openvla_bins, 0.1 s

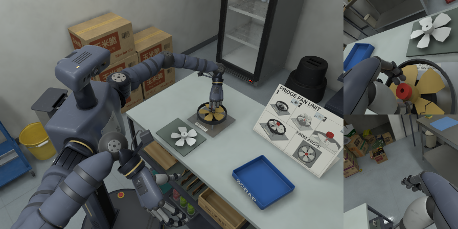R 23 218 699, 75 33 57, 11 79 -60, 96, tips 15 -12 123, 21 106 124, 4 106 125, -13 107 122, -28 104 102. L 238 -41 1557, 5 72 69, 20 -68 70, 40, tips 15 -19 125, 24 -74 125, 6 -74 126, -10 -40 66, -21 -39 60. Base. Camera 1961, -4 -72 -69

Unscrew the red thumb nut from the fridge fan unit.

128 128 128 128 128 128 255 128 128 128 128 128 128 128 128 128 128 128 128 128 128 128 128 128 128 129 158 157 107 128 128 128 128 128 128 128 128 128 128 128 128 128 128 128 128 128 128
